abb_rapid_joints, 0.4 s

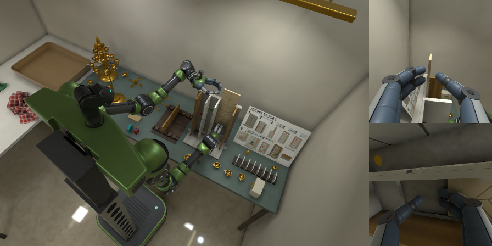R joints 10 7 107 11 -81 -18, 678 -259 980, 95 16 -28, 27 4 96, 30, tips 0 -24 145, 12 23 147, -12 23 147. L joints -15 53 64 97 -102 28, 680 -177 1310, 19 -98 2, -98 -19 0, 19, tips 0 19 146, 12 -18 146, -12 -17 147. Torso joints 633. Base. Camera -175 -521 2276, 47 30 -83, 61 -79 6
T_ROB_R: MoveAbsJ [10.0,6.7,107.1,11.1,-81.4,-18.2], vmax, fine, tool0;
T_ROB_R: g_MoveTo 30.0;
T_ROB_R: Set_thumb [0.0,-23.8,145.3];
T_ROB_R: Set_index [11.5,23.4,146.8];
T_ROB_R: Set_middle [-11.5,23.3,146.8];
T_ROB_L: MoveAbsJ [-14.7,53.5,64.1,97.4,-102.2,27.7], vmax, fine, tool0;
T_ROB_L: g_MoveTo 19.4;
T_ROB_L: Set_thumb [0.0,18.9,145.7];
T_ROB_L: Set_index [11.5,-17.9,146.4];
T_ROB_L: Set_middle [-11.5,-17.4,146.5];
Set_torso [633.0];
Set_base [0.0,0.0,0.0];

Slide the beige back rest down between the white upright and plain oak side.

T_ROB_R: MoveAbsJ [9.9,4.9,98.0,11.4,-71.0,-20.2], vmax, fine, tool0;
T_ROB_R: g_MoveTo 31.8;
T_ROB_R: Set_thumb [0.0,-23.7,145.2];
T_ROB_R: Set_index [11.5,24.6,147.4];
T_ROB_R: Set_middle [-11.5,24.5,147.4];
T_ROB_L: MoveAbsJ [-14.4,53.4,64.2,97.7,-102.5,27.8], vmax, fine, tool0;
T_ROB_L: g_MoveTo 19.3;
T_ROB_L: Set_thumb [0.0,19.0,145.7];
T_ROB_L: Set_index [11.5,-18.2,146.4];
T_ROB_L: Set_middle [-11.5,-18.4,146.5];
